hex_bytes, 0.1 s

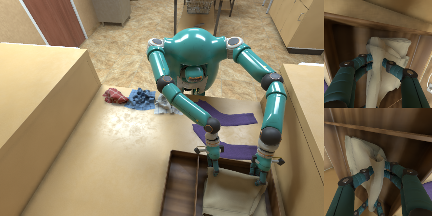R 207 809 280, 10 84 -53, 2 54 84, 13, tips 0 -15 144, 12 15 146, -12 15 146. L 385 808 234, -6 89 -45, -15 -46 -88, 10, tips 0 14 144, 12 -13 146, -12 -14 145. Base. Camera 878, -4 77 64, 100 5 0

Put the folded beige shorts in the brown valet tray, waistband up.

7FF7FA7F2800800800BF38007D480280082680580081D7FA7FC8057F0800800800C078008248058007E18048007DE804800800800
